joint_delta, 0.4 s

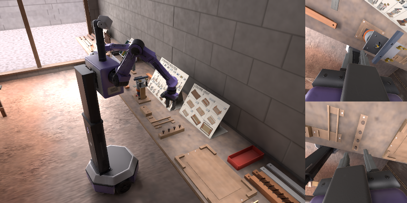R joints 169 22 -40 119 153 46 119, 333 -501 252, -1 1 -100, 30 -96 -1, 43. L joints 95 58 95 123 -44 -117 112, 415 187 297, 1 -1 -100, 14 -99 1, 23. Torso joints 815. Base. Camera -543 -1534 1131, 48 70 -52, 82 -57 -1

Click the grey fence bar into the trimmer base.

R501498500498499504498500 L555647486550566456543500 T497 B500500500
